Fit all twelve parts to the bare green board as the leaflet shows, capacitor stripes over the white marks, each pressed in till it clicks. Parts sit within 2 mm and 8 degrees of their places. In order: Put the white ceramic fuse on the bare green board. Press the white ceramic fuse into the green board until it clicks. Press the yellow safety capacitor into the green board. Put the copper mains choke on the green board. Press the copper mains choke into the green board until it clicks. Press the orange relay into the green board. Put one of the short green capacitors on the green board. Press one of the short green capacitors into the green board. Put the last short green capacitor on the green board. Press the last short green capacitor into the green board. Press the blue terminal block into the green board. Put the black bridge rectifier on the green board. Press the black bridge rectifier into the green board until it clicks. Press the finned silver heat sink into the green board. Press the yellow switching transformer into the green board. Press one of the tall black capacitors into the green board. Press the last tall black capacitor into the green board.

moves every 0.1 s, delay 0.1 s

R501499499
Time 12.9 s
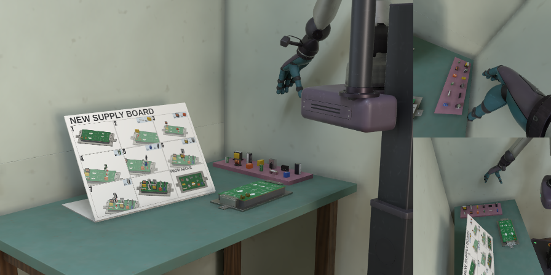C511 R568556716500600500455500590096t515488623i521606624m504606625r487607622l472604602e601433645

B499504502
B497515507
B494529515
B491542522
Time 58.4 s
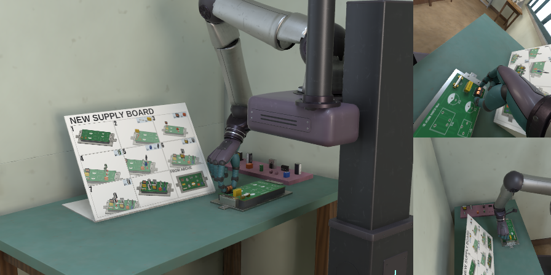C511 R514617650508600499431505428019t515523625i516569625m507544569r490541562l478540556e506488636

R501496499m499500502r500500502
R501489499m499500502r500500502l500500502
R501485500t500513500i500488500m500499504r500499503l501500502
R500485501
R500489501499500500500t500504499i500496499m500500502
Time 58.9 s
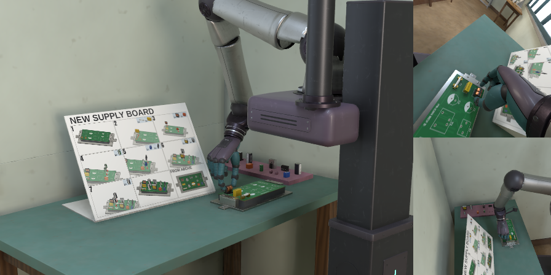C511 R514614650508600499431505428011t515528625i515564626m506543573r490540565l479539559e506485635

R501494501497500502500t501505498i501495498m500500499r500500499l500500499
R501497501496501503500m500500497r500500497l500500498
R502499501495501504500t501508498i501493498l500500497
R502502500496501504500t500507499m500500497r500500497
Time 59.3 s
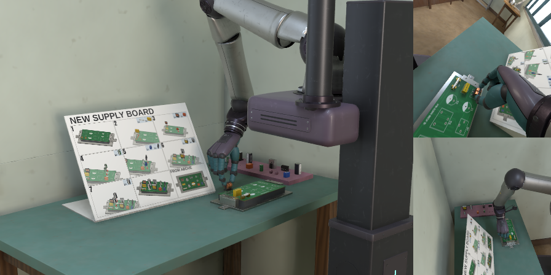C511 R514612650506600496430502428010t515529625i515564626m507543572r490540564l479539558e507485637

R502508500
R503512501m500500497r500501498l501501498
R503513501
R502510501
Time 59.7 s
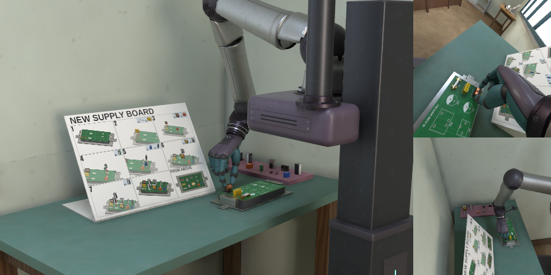C511 R514614651503600493430497429010t515529625i516564625m507544569r490540561l479539556e508488639

hold
hold
hold
hold
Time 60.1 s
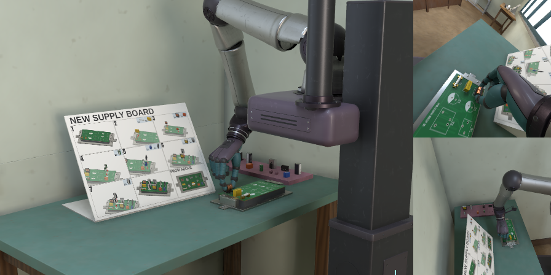C511 R514617651503600493430497429010t515529625i515564625m507543568r490541561l479540555e508490640

R502506500
R502510501
R503511501
hold
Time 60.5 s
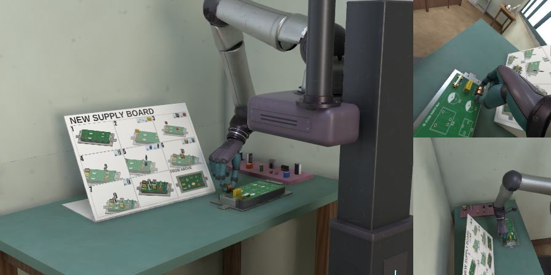C511 R514618651503600493430497429010t515529625i515564625m507543568r490541561l479540555e509491641

R502504501500500500500
hold
R502503500
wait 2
R502501500t500503499i500496499
R501500500t501500500i500499500
Rt500498500i500502500
R501499499t500495500i500504500
R501496499501500500500t500492500i500507500m500500502r500500501l500500501
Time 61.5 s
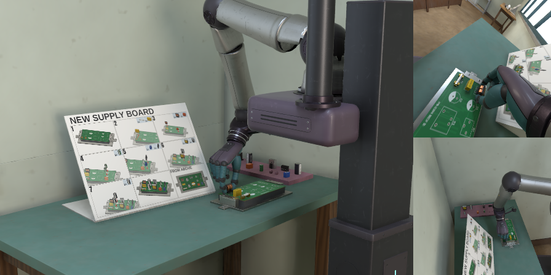C511 R515619651503600493430497429011t515529625i515566626m507543568r490541561l479540555e509492641

R500492499502499500500t500492500i500507500r500500502l500500502
R499490498503499500500t500497500i499507500m500499503r500500504l500499503
R499490498503499500500i499501500m500500504r500499503
R499492499t500502500i500498500r500500502l500500502
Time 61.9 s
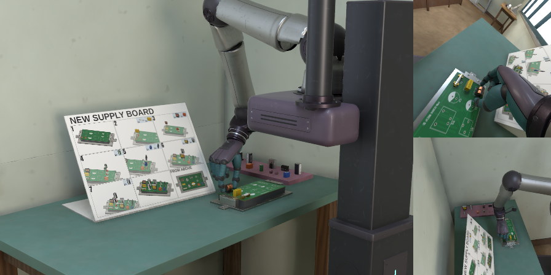C511 R514617651504600495431499428022t515522625i515573625m507543571r490540564l479539558e508489639

Rr500500502
Rl500500501
Rt500506500i500495500m499500501
Ri500495500
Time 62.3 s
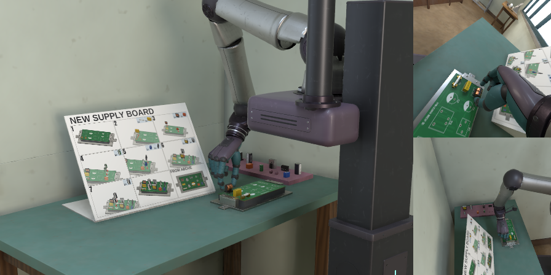C511 R514615651504600496431500428019t515523625i515571625m507543573r490540566l478539559e508488638

Rt500506500i500495500m500500501
Rt500505500i500495500
Rt500505500i500495500
Rt500503499i500497499
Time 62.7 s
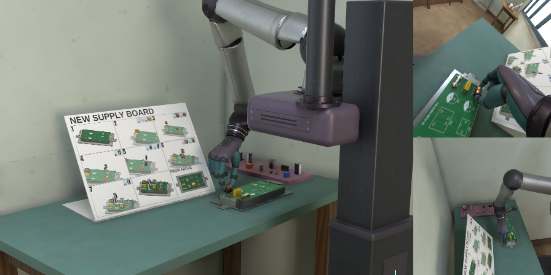C511 R514615651504600496431500428011t515529625i515566626m506543574r490540566l478539559e508488638

Rt501505498i501496498m500500498r500500498l501500498
Rm500500497r500500497
Rt500507498i500494499m500500497l501500497
Rm500500497r500500497l500501498
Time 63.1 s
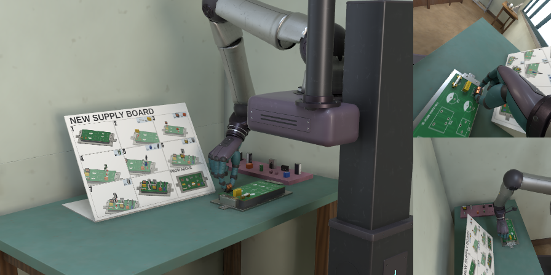C511 R514615651504600496431500428010t515530624i516566625m507543572r490540564l479539557e508488638

hold
Rm500500497r500501498l500501499
hold
hold
R502498500498500501500
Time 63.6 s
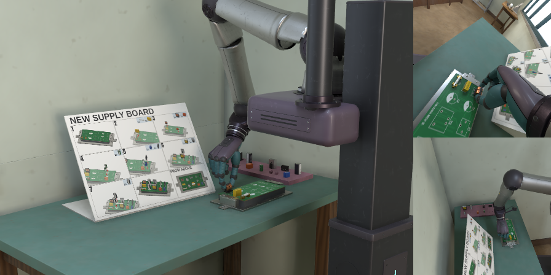C511 R514615651504600496431500428009t515530624i515565626m507543568r490541561l479540555e508488638

R503497500495500503500
R504498501493500504500
R504499501492501505500
R503500501494501504500
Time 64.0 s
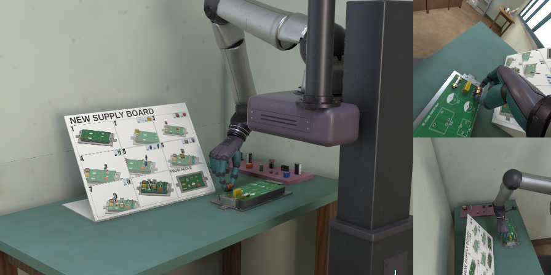C511 R514615651500600490431493428009t515530624i515565626m507543568r490541561l479540555e510489641

hold
hold
hold
hold
R501500499
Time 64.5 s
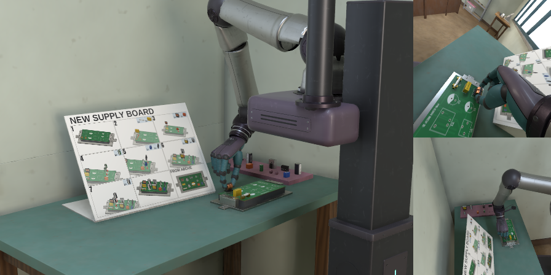C511 R515615651498599487430489429009t515530624i515565626m507543568r490541561l479540555e511491643

R500500498
hold
R500501499
hold
R501501500
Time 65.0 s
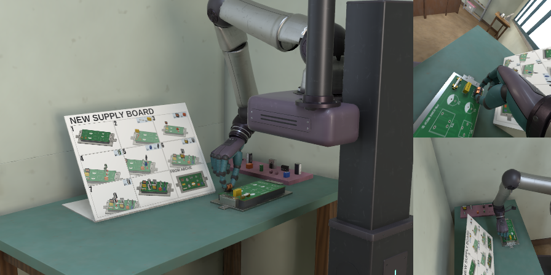C511 R514615651498599487430489429009t515530624i515565626m507543568r490541561l479540555e511491643

hold
R501501499
R501502499
hold
R501502500
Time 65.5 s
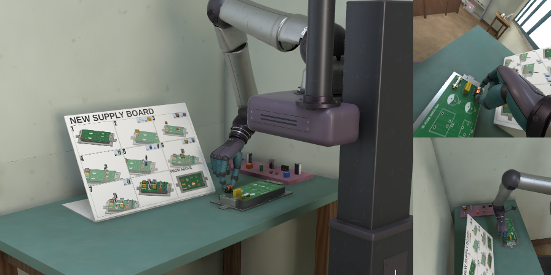C511 R514616651498599487430489429009t515530624i515565626m507543568r490541561l479540555e511491643

R501502500
hold
hold
hold
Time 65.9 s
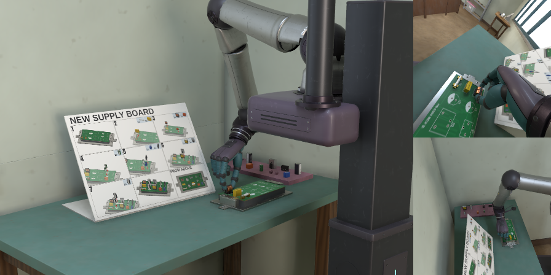C511 R514616651498599487430489429009t515530624i515565626m507543568r490541561l479540555e511492643

Rt500503499i500497499
Rt500499500i500499500
Rt500498500i500502500
Rt500496500i500504500
Rt500496500i500505500
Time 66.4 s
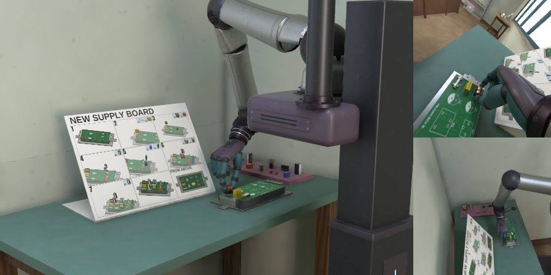C511 R514617651498599487430489429012t514528624i515567626m507543568r490541561l479540555e511492643

Rt500496500m500500501r500500501l500500501
Ri500501500m500500502r500500502l500500502
Rr500499503l500499503
R501496499m500500502r500499503
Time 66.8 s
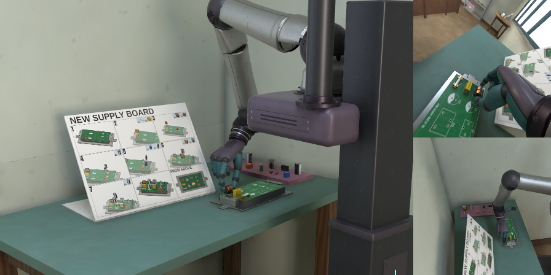C511 R514617651498599487430489429018t514524624i515571626m507543569r490541562l478540557e511492643

R501491499t501500500m500500502r500500502l500499502
R500487499t501512500i501487500m499500504r500500502
R499487499
R498490499501499499500t500506500i500492499
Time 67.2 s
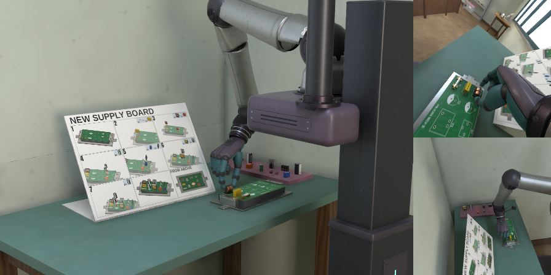C511 R514614651498599487430489429010t515529625i515565626m506543573r490540565l478539559e511489642

R499494499502499498500t500502499i500497498m500501499r500500499l501500499
R499497498504499497500m500500497r500500497l501501498
R500499498505500496500t500505499i500496500l501500497
R500502499504500496500i500496500m500500497r500500497l500500498
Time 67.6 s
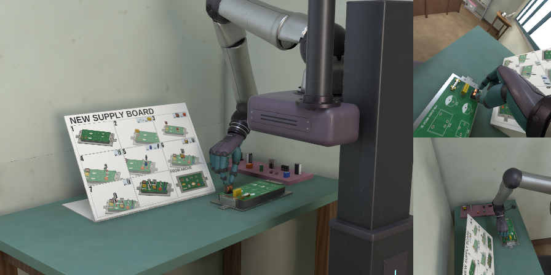C511 R514612651500599489431492428004t515533624i516559624m506544573r490540565l479539558e510488640

R501508500503500497500t500503501i500498501m500500503r500500503l500499502
R502512501t500502500i500499500m500500503r500500503
R502513501t500503499i500498499m500500501r499501500l500501500
R502514501t500503499i501496499m500500497l500501498
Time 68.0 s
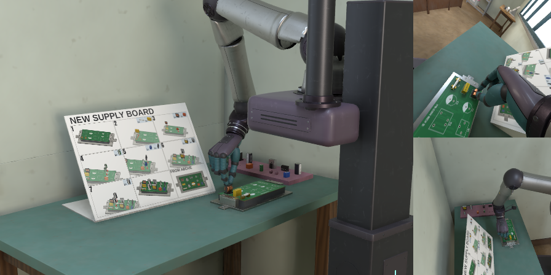C511 R514613651503600493431497428000t516538624i516556625m506543573r491540565l479539559e508487639

Rr500500497
Rm500500497r500500497l500500498
Rm500500498r500501498
R503514500
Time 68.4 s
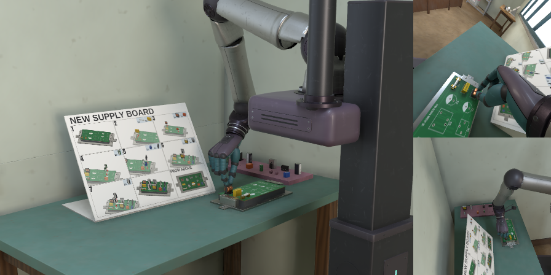C511 R514613651503600492431497428000t516538624i517556625m506544570r490540562l478540556e508488639

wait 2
R503503502i500496499m500500499
R505494506501502500500t499499500i500500499m500500501r500500501l501500501
R509488524501507500500t499493501i499506500m500500502r500499503l500500502
R515483544501514500500t500488501i499511500m500500505r500498504l500499504
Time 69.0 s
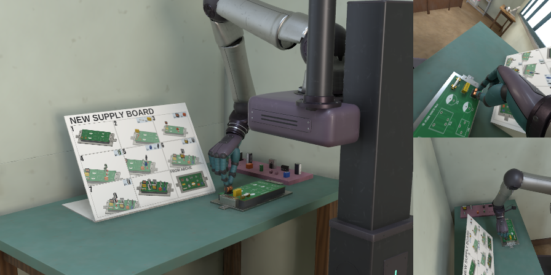C511 R514613652504600493430497429000t516538623i516555625m506544569r490541562l479540556e509487639

R520484563501523500500t500490501m500499503r500499503l500499503
R523488574501531500500m500500502r500500502l500500502
R525493581501539500500m500500501l501500501
R525496584501545500500
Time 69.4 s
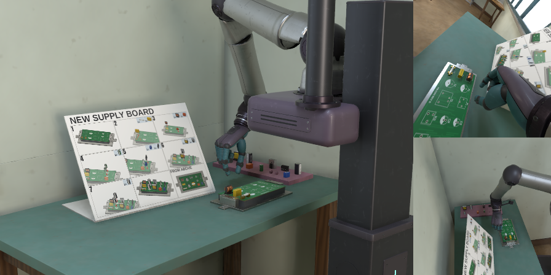C511 R520608671502600493414498448013t515527625i515567625m506543573r490540566l478539559e519488647

R526498584501550500500
R526499584501552500500
R526500584502553499500
R525501584502553499500
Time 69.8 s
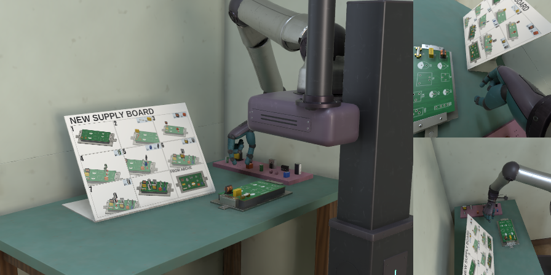C511 R527608694499600493400499492014t515526625i515567625m506543574r490540566l479539560e528491653

R523503580502551499500
R522504575502547499500
R519507564501541499500
R516509553501534500500
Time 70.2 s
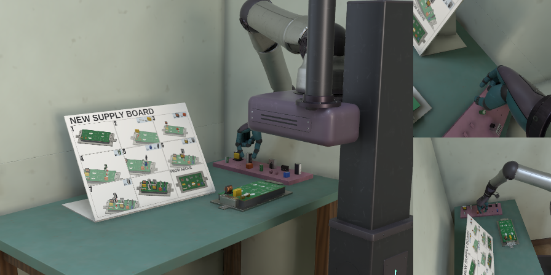C511 R536609723497600495414500551014t515526625i515567625m506543574r490540566l479539560e536497659

R511513538501524500500
R507514524501515500500
R503512512501508499500
R501509504
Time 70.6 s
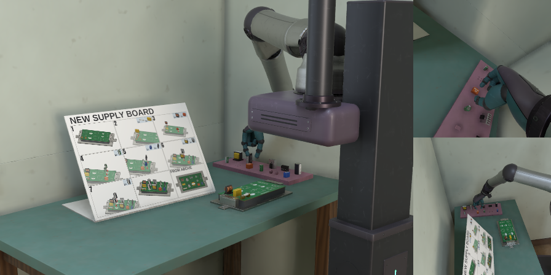C511 R540613735496600495430500571014t515526625i515567625m506543574r490540566l479539560e538503660

hold
hold
R500500499501500500500
hold
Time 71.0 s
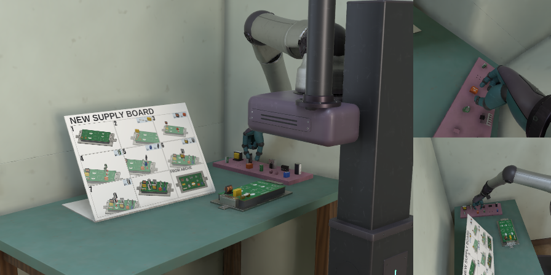C511 R540615736496600496431501573014t515526625i515567625m506543574r490540566l479539560e538504660

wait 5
R500499499
hold
hold
R497504499
R494508499
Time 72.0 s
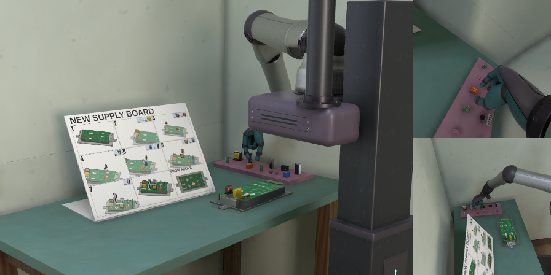C511 R540615736496600496431500573014t515526625i515567625m506543574r490540566l479539560e538504660

R492513499
R492515499
R495513499
R497510499
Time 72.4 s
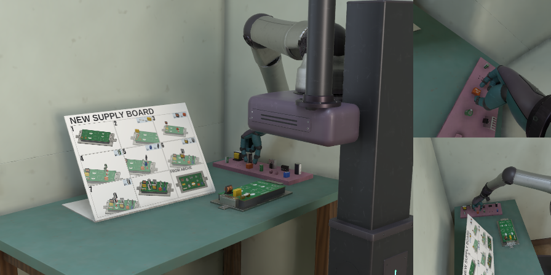C511 R537619736496600496431500573014t515526625i515567625m506543574r490540566l479539560e537507661

R499506499
R500503499
hold
Rt500507500i500496500
